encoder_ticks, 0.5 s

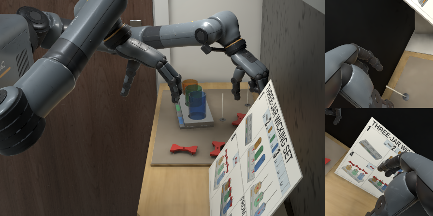R joints 77 63 -43 117 -109 97 -115, 479 -74 284, 0 0 -100, 100 0 0, 96, tips 17 -13 122, 29 106 123, 6 107 125, -18 107 121. L joints 54 48 -36 84 65 -68 5, 713 202 141, 0 0 -100, -87 50 0, 41, tips 17 -7 123, 27 -85 125, 6 -44 75, -13 -40 66. Torso joints 631. Base. Camera 664 -1103 753, -14 89 -44, 99 13 -4
2928,2770,1558,3384,804,3156,737,96,17,-13,122,29,106,123,6,107,125,-18,107,121,2659,2591,1637,3001,2782,1269,2106,41,17,-7,123,27,-85,125,6,-44,75,-13,-40,66,631,0,0,2048

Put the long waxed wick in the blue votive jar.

2928,2770,1558,3384,804,3156,737,96,17,-13,122,29,106,124,6,107,125,-18,107,121,2647,2585,1632,2996,2773,1285,2102,25,17,-18,123,26,-72,125,6,-44,74,-13,-40,66,631,0,0,2048
